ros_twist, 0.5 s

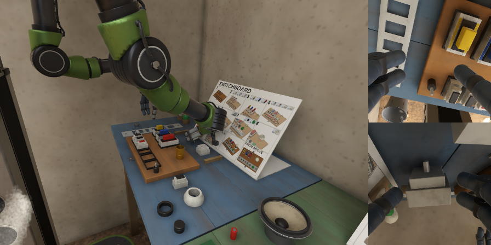R 532 47 857, -12 76 -64, -99 -15 1, 56, tips 0 -37 145, 12 36 146, -12 36 146. L 382 200 937, 0 0 -100, 11 -99 0, 51, tips 0 35 145, 12 -33 147, -12 -33 147. Base. Camera 73 -599 1226, 49 79 -36, 85 -52 3

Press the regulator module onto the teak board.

right_twist: {linear: {x: 0.000, y: 0.000, z: 0.000}, angular: {x: 0.00, y: 0.00, z: 0.00}}
right_gripper: {position: 0.024}
right_thumb: {thumb_x: 0.000, thumb_y: 0.047, thumb_z: -0.012}
right_index: {index_x: 0.000, index_y: -0.037, index_z: -0.006}
right_middle: {middle_x: 0.000, middle_y: -0.037, middle_z: -0.006}
left_twist: {linear: {x: 0.000, y: 0.000, z: 0.000}, angular: {x: 0.00, y: 0.00, z: 0.00}}
left_gripper: {position: 0.051}
left_thumb: {thumb_x: 0.000, thumb_y: 0.000, thumb_z: 0.000}
left_index: {index_x: 0.000, index_y: 0.000, index_z: 0.000}
left_middle: {middle_x: 0.000, middle_y: 0.000, middle_z: 0.000}
cmd_vel: {linear: {x: 0.000, y: 0.000}, angular: {z: 0.000}}
